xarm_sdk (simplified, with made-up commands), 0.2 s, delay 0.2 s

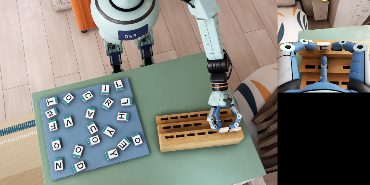R 660 211 108, 86 -13 -49, -37 -83 -42, 44, tips 0 -31 132, 27 15 133, -24 14 132. Base. Camera 939 -200 1291, -39 10 -91, 26 97 0
arm.set_servo_cartesian([659.6, 210.7, 108.4, -139.8, -49.6, -56.5])
arm.set_gripper_position(266)
arm.move_thumb(0.0, -31.4, 132.4)
arm.move_index(27.0, 15.3, 133.2)
arm.move_middle(-24.5, 14.2, 132.0)
base.move(0.0, 0.0, 0.0)

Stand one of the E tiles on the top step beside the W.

arm.set_servo_cartesian([652.5, 212.2, 119.1, -139.8, -49.6, -56.5])
arm.set_gripper_position(272)
arm.move_thumb(0.0, -32.8, 132.9)
arm.move_index(26.7, 15.1, 133.1)
arm.move_middle(-25.6, 14.8, 132.7)
base.move(0.0, 0.1, 0.0)
